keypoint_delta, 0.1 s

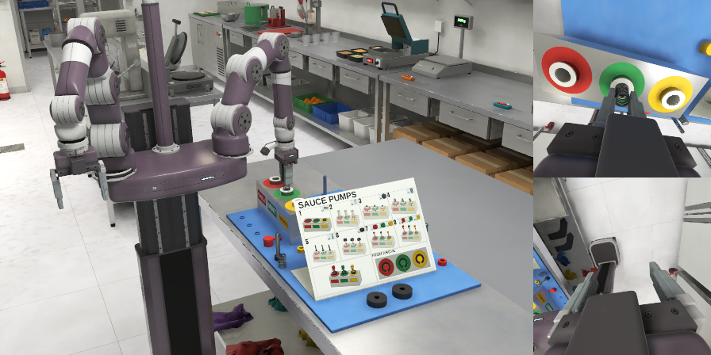R -474 578 1349, 0 100 0, -92 0 -40, 94. L 36 836 2049, 0 100 0, 40 0 -92, 25. Base. Camera 1023, -2 37 93, 100 4 0

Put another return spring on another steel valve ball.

R500500500500500500500500500 L500505499497500509503500493 B500500500
